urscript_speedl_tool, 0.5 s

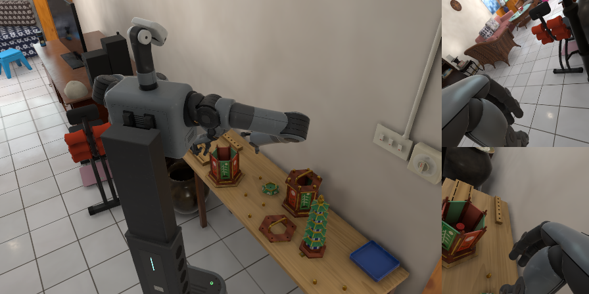R 128 1040 1396, 0 100 1, -2 -1 100, 38, tips 17 20 123, 26 74 125, 6 74 124, -13 40 67. L -146 1071 1413, -8 100 2, 97 9 -24, 20, tips 17 -28 124, 25 -65 125, 6 -65 124, -13 -40 67. Base. Camera 1345, -3 59 80, 100 4 0

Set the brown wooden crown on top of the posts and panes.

speedl(in_tool([0.000, 0.000, 0.000, 0.00, 0.00, 0.00]), a=5) # right
rq_move(153) # right
set_thumb([0.000, 0.000, 0.000]) # right
set_index([0.000, 0.000, 0.000]) # right
set_middle([0.000, 0.000, 0.000]) # right
set_ring([0.000, 0.000, 0.000]) # right
speedl(in_tool([0.000, 0.000, 0.000, 0.00, 0.00, 0.00]), a=5) # left
rq_move(203) # left
set_thumb([0.000, 0.000, 0.000]) # left
set_index([0.000, 0.000, 0.000]) # left
set_middle([0.000, 0.000, 0.000]) # left
set_ring([0.000, 0.000, 0.000]) # left
set_base([-0.053, 0.000, -0.031])
